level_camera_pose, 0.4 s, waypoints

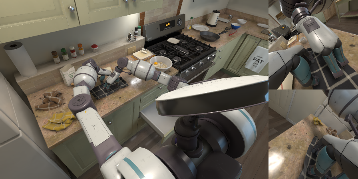R -149 858 865, -6 100 7, -80 0 -60, 53, tips 21 21 153, 30 94 154, 6 95 155. L -204 855 933, -1 100 1, -80 0 -60, 54, tips 21 -21 153, 30 -95 154, 6 -95 154. Base. Camera 1796, 3 71 71, 100 -4 0
R463714466494600507420500440053t500500500i500500500m500500500 L449714483499600501420500440054t500500500i500500500m500500500 B500500500

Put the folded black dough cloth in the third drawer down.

R462716466494600507420500440053 L449716483499600501420500440054t500499499
